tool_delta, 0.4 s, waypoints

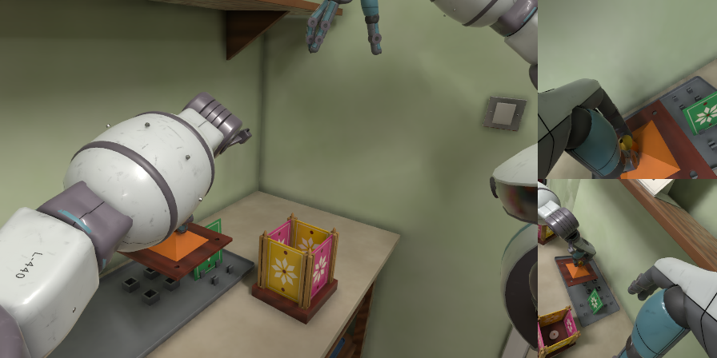R 175 14 875, 0 100 0, -100 0 -5, 119, tips 21 -14 152, 30 130 154, 6 130 155. L -177 359 653, 0 100 1, 84 1 -54, 7, tips 22 -38 153, 24 -75 155, 9 -55 79. Base. Camera 1411, 2 37 93, 100 -4 0

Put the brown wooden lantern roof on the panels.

R500500501500500500500t500500500i500500500 L570574490499500500493t501488496i502512496m500500500 B500500500
